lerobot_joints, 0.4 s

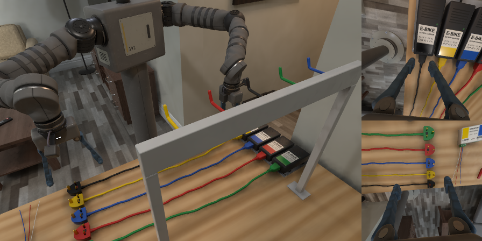R joints 51 75 -40 96 127 -128 74, 466 -530 179, 0 0 -100, -21 -98 0, 124. L joints 89 21 -104 81 118 -90 160, 578 77 67, 0 0 -100, 96 -29 0, 40. Camera 995 -589 659, -59 54 -60, 70 71 -5
{"right_j1.pos": 50.8, "right_j2.pos": 75.1, "right_j3.pos": -40.3, "right_j4.pos": 96.1, "right_j5.pos": 127.4, "right_j6.pos": -128.1, "right_j7.pos": 73.8, "right_grip.pos": 100, "left_j1.pos": 88.6, "left_j2.pos": 20.7, "left_j3.pos": -104.1, "left_j4.pos": 81.2, "left_j5.pos": 117.7, "left_j6.pos": -90.0, "left_j7.pos": 160.1, "left_grip.pos": 32}

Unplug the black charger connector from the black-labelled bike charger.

{"right_j1.pos": 50.8, "right_j2.pos": 75.1, "right_j3.pos": -40.3, "right_j4.pos": 96.0, "right_j5.pos": 127.5, "right_j6.pos": -128.1, "right_j7.pos": 73.8, "right_grip.pos": 100, "left_j1.pos": 88.4, "left_j2.pos": 20.8, "left_j3.pos": -104.2, "left_j4.pos": 81.4, "left_j5.pos": 117.0, "left_j6.pos": -89.4, "left_j7.pos": 160.9, "left_grip.pos": 32}
